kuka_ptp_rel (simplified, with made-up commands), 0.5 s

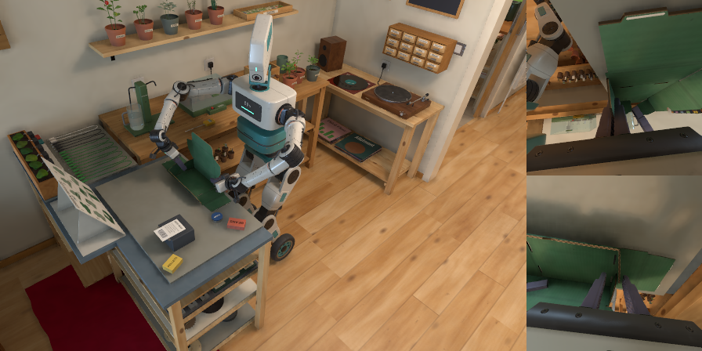R joints 98 14 -123 58 -50 89 35, 483 -141 58, -42 1 -91, -2 -100 0, 38. L joints 96 44 -137 101 12 32 56, 412 48 47, -3 -88 -47, 100 -2 -4, 3. Torso joints 338. Base. Camera 1265 1284 1307, -54 -55 -63, -74 67 5

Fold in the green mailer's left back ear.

R: PTP_REL {A1 0.01, A2 0.00, A3 0.03, A4 -0.08, A5 -0.02, A6 0.05, A7 -0.04}
R: GRIP(20.2)
L: GRIP(0.0)
